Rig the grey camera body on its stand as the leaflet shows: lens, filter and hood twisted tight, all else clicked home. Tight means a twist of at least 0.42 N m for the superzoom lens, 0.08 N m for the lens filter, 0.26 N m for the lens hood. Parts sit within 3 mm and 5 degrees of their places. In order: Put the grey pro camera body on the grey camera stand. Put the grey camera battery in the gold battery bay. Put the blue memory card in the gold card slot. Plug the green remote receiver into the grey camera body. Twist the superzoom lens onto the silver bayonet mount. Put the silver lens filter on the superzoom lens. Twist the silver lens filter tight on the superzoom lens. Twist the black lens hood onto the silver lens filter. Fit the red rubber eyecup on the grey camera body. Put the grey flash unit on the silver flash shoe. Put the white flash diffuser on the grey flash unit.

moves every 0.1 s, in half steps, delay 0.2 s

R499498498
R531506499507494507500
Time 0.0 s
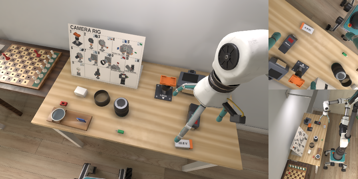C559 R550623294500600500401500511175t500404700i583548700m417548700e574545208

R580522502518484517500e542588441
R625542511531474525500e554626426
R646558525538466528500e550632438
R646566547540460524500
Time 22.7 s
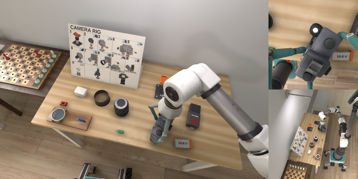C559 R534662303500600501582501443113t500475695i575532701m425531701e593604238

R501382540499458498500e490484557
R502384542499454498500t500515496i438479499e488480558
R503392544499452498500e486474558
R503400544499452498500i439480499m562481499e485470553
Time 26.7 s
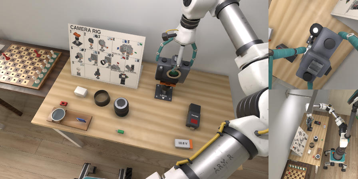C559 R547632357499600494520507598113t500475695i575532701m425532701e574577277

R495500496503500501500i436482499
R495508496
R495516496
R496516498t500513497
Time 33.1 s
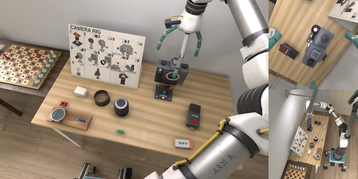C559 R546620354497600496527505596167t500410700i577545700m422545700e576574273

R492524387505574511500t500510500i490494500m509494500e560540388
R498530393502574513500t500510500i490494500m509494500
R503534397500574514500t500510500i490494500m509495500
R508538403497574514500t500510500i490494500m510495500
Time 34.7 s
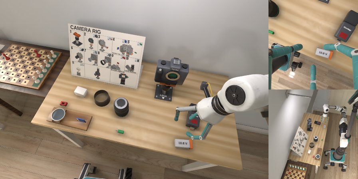C559 R557650294484598508587518454060t500463700i531518700m468518700e592608206

R563582465480572499500t500501500
R566586473481570496500e489516469
R552580485485552496500m499501500
R531566492492532496500i501500500
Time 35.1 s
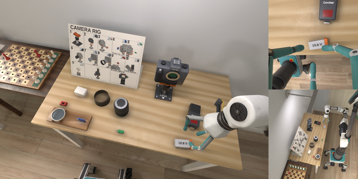C559 R567664287486599504559511420054t500466700i529517700m471517700e589611197

R512542497
hold
hold
hold
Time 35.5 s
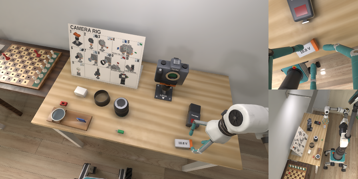C559 R573676285488599501543506410056t500466700i530517700m470517700e589612196

hold
hold
hold
R498498501
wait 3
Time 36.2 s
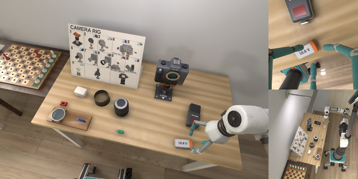C559 R573676285488599501543506410056t500466700i530517700m470517700e589612196

hold
R494520499
R492544498500502500500
R489562498
R487564499e499504498
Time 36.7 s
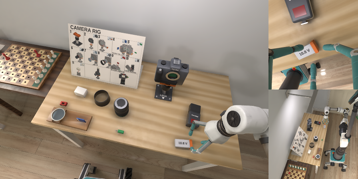C559 R573679285488599501543506410056t500466700i530517700m470517700e589611196

R490554499e499508498
R493538500e499506503
R494520499
hold
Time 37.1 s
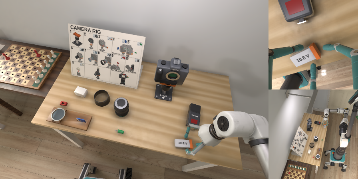C559 R571689285488599501542506409056t500466700i530517700m470517700e589612196

hold
hold
Rt500503500i497498500m503498500
Rt500509500i492496500m508496500
Rt500513500i489494500m511494500
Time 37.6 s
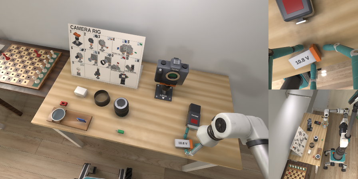C559 R571690285488599501542506409056t500466700i530517700m470517700e589612196

Rt500513500i489494500m511494500
Rt500506498i493495498m508495498
R499498498t500520492i477486490m527482488
Rt500535485i462478479m544472476
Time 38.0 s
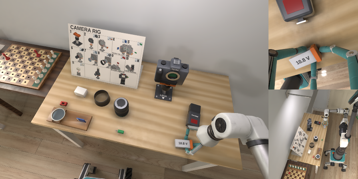C559 R571690285488599501542506409035t500476701i518511700m478515701e589612196

Rt500530488i468483484m537474481
R497492499t500526490i472486487m532475483
R497476499t500525491m531473484
R497458499
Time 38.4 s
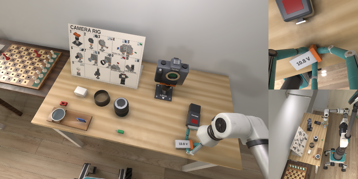C559 R571690285488599501542506409030t500478698i516508697m481515699e589612196

R499452498
R498460497i473487488m532473483
R498476497t500530489i468485485m537470479
Rt500534487i464482482m541468476
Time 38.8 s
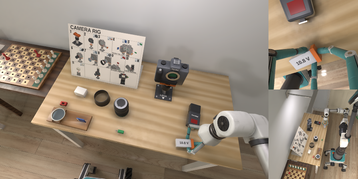C559 R571685285488599501542506409030t500477698i515509697m480514699e589612196

Rt500537485i460479479m545465472
Ri460480479
Rm545464472
R500492507
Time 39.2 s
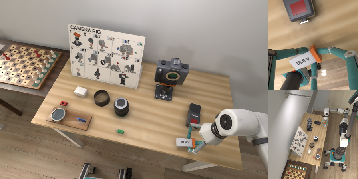C559 R571683285488599501542506409030t500478698i514509697m480514699e589611196

R509468549491502494500
R520442595482504488500
R528426635478504486500m545463471
R531424648479506487500
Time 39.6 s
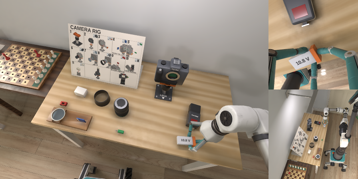C559 R573679292491600497541501409030t500477698i514509697m480514699e592607206

R533428646486506493500e497434675
R534430648493508497500i462481481m545464472e482438656
R538436648501508502500
R538438648509508506500
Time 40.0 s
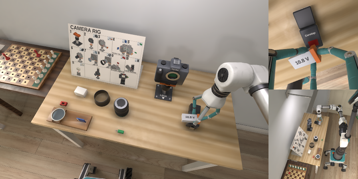C559 R580667317495599486538489408030t500477698i513509697m478513699e593595238

R540446646515510512500i465480481
R537452641521510517500
R513468607519510514500i468479482m549467471
R488480565516506509500
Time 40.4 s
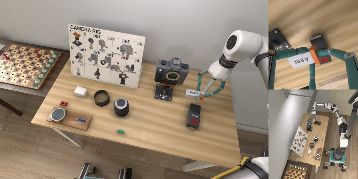C559 R586658343488599492533497406030t500477698i510510696m476511699e587589259

R478490529
Rt499537485i469478483m549468471
hold
hold
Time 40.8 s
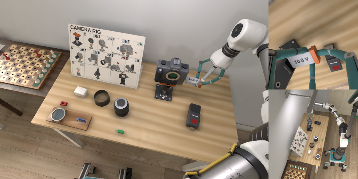C559 R585656353484599499530504405030t500477698i511510697m476511699e585589264

Rt499537484i469479483m550468470
hold
hold
R498498497t499537485i470478484
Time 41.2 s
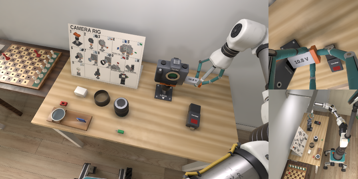C559 R585656353484599499530504405029t500478697i511510697m477512699e585589264

R497498495
Rt499537485m551468469
Rt499537485i470479484m551467468
R498494497
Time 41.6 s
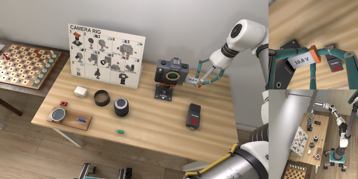C559 R585656353484599499530504405029t500478697i512509697m478513699e585589264

hold
Rt499538485i467481484m548464469
R494496499497498499500t499538485i466483484m547462469
R487498502496494498500
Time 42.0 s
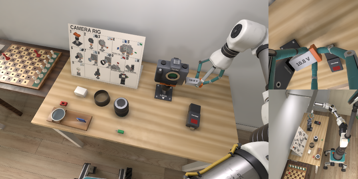C559 R585656352484599499530504405030t500478697i516507698m482515698e585589263

R483498504494492499500t499538484i465484483m545462469
Rt499538485m544462470
hold
R498496497500498500500
